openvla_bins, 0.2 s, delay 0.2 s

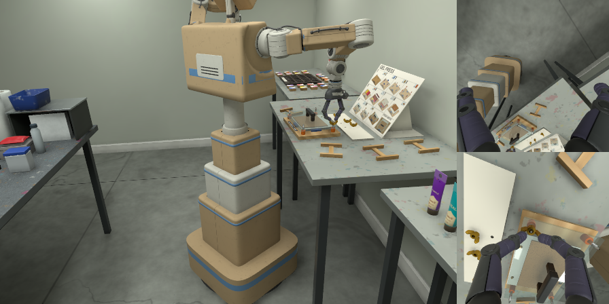R 489 -157 1558, 5 92 39, -95 17 -28, 18, tips 0 -18 146, 0 16 141. L 43 -588 2053, 6 92 40, 64 -34 69, 126, tips 0 101 127, 0 -103 129. Base. Camera 1412, -6 -92 -40

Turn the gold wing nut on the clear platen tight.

128 128 127 134 203 161 1 128 128 128 128 128 128 128 128 128 128 128 128 255 128 128 128 128 128 128 128 128 128
